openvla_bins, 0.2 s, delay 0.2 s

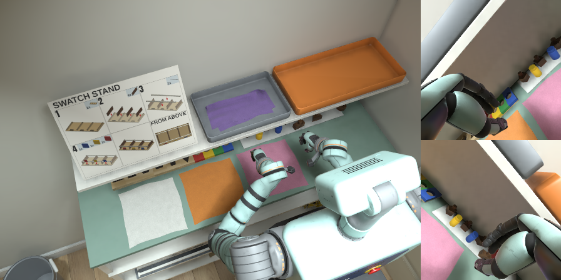R 368 24 1385, -2 38 93, -34 -87 35, 18, tips 12 24 105, 18 55 105, 4 54 105. L 181 86 1356, -2 38 92, 35 87 -35, 18, tips 13 -24 105, 17 -55 106, 4 -54 105. Base. Camera 1449, -4 -53 -85

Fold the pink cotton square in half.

129 132 138 126 129 128 109 128 120 128 128 136 128 128 137 128 128 132 138 126 129 128 106 128 136 128 128 120 128 128 119 128 128 128 128
